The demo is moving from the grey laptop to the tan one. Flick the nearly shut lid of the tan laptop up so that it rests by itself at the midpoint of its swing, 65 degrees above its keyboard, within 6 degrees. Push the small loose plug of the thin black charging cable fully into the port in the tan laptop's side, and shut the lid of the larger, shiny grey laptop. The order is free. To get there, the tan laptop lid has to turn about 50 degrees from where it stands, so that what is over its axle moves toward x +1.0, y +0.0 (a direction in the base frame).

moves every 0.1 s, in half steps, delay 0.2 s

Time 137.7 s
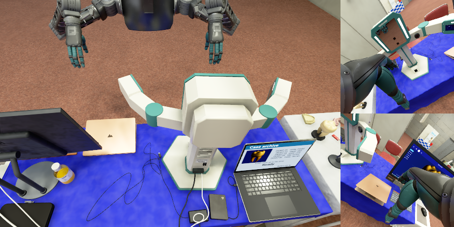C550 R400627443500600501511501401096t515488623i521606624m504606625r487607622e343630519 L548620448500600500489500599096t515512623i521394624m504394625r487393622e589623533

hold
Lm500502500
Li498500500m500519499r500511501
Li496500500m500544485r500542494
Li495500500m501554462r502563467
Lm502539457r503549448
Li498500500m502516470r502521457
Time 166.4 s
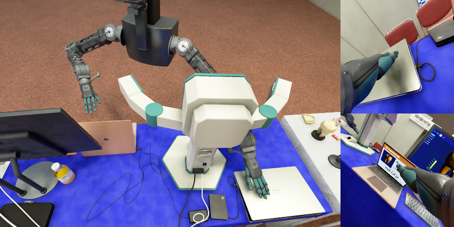C550 R392706436513593465533463413030t555604574i527644597m504653602r483642601e331683551 L605732340506598483464518592030t555396575i526357596m505347602r482355597e576681459

L500514500
L502508501m499502503
hold
hold
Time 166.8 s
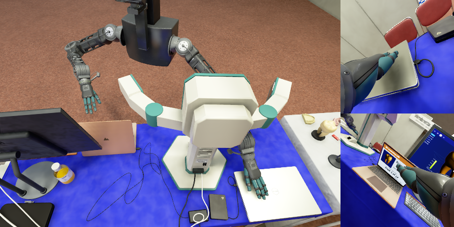C550 R392706436513593465533463413030t555604574i527644597m504653602r483642601e331683551 L605735340506598483464518592030t555396575i526357596m505346602r482355597e575682458

Lm499501501
hold
L498488506500500500500
L497468515498500499500m499502502
L498446530494498498500m500501501
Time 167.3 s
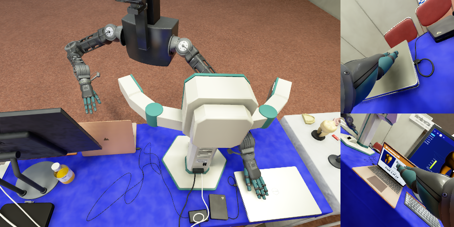C550 R392706436513593465533463413030t555604574i527644597m504653602r483642601e331683551 L605735340506598483465518592030t555396575i526357596m504346602r482355597e576682460

L496430544490498498500m501500499
R502502501 L492438560491500496500m501499499e581428579
L486456576492500497500e579386580
L481474582491500499500
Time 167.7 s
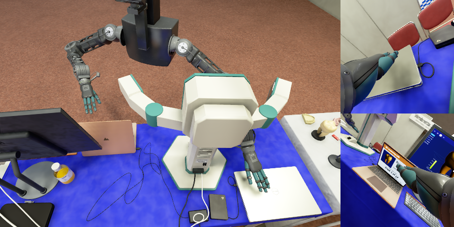C550 R392706436513593465533463413030t555604574i527644597m504653602r483642601e331683551 L604724346509597478464523590029t555396575i526357596m504348603r482355597e586678469

L476486583493502500500e531336546
L474492582496502499500e509362533
L485492577496500499500
L488496565497500500500
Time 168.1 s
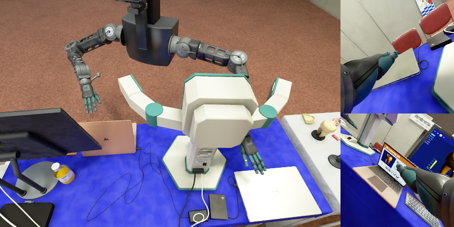C550 R392706436513593465533463413030t555604574i527644597m504653602r483642601e331683551 L600717362512595471466531589030t555396575i526357596m505347602r482355597e599649482

L491496548499500502500
L494496530499500502500
hold
L499500502500500500500
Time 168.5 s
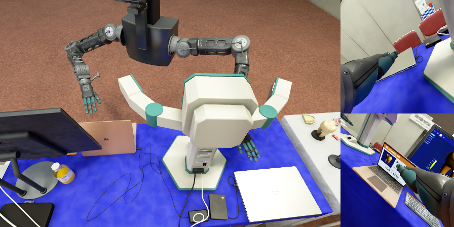C550 R392706436513593465533463413030t555604574i527644597m504653602r483642601e331683551 L597715376512594468466534588030t555396575i526357596m505347602r482355597e599632490

hold
hold
hold
hold
hold
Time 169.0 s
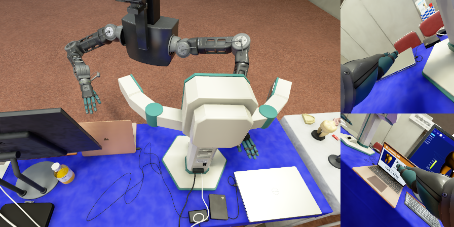C550 R392706436513593465533463413030t555604574i527644597m504653602r483642601e331683551 L597715377512594468466535587030t555396575i526357596m505347602r482355597e599632490

L500502500
hold
hold
hold
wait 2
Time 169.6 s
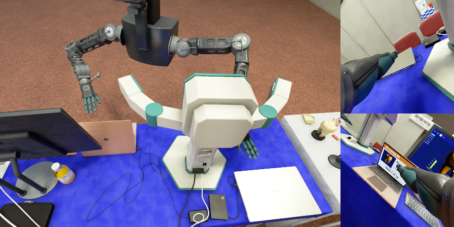C550 R392706436513593465533463413030t555604574i527644597m504653602r483642601e331683551 L597715377512594468466534587030t555396575i526357596m505347602r482355597e599632490

hold
hold
hold
hold
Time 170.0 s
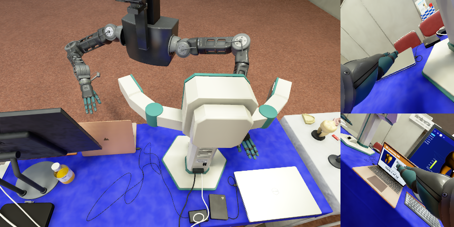C550 R392706436513593465533463413030t555604574i527644597m504653602r483642601e331683551 L597715377512594468466534587030t555396575i526357596m505347602r482355597e599632490

hold
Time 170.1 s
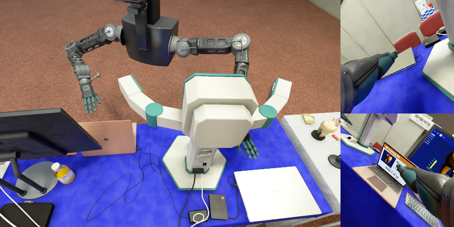C550 R392706436513593465533463413030t555604574i527644597m504653602r483642601e331683551 L597715377512594468466534587030t555396575i526357596m505347602r482355597e599632490

hold
hold
hold
hold
hold
hold
hold
hold
hold
hold
hold
hold
hold
hold
hold
hold
hold
hold
hold
hold
hold
hold
hold
hold
hold
hold
hold
hold
hold
hold
hold
hold
hold
hold
hold
hold
hold
hold
hold
hold
hold
hold
hold
hold
hold
hold
Rr500503497
hold
hold
Rr500501498
Rr500500499
Rr500499500
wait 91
done
